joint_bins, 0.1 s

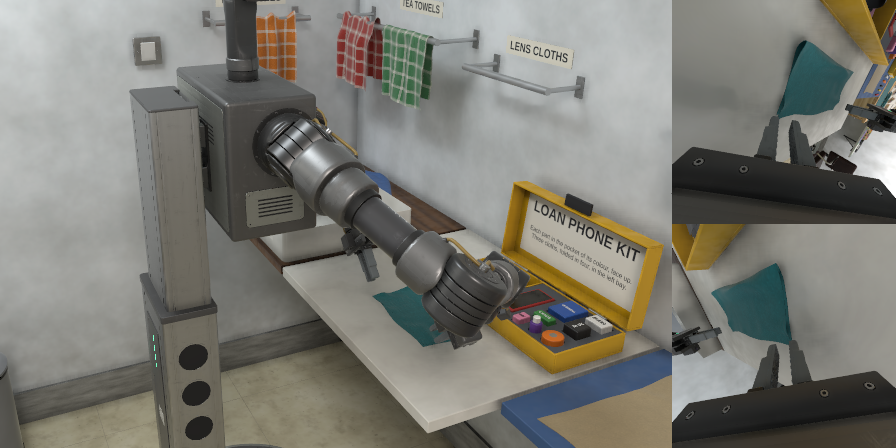R joints 37 65 -65 111 -49 9 -58, 371 -273 824, -1 68 -74, 1 -74 -68, 16. L joints 64 33 -107 117 -26 -19 -28, 368 23 825, 1 -68 -73, 1 -73 68, 16. Torso joints 769. Base. Camera -403 -1389 1648, 39 83 -39, 90 -43 1

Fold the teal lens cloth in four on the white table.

133 128 129 135 121 121 136 37 132 134 129 133 125 131 130 37 128 128 128 128
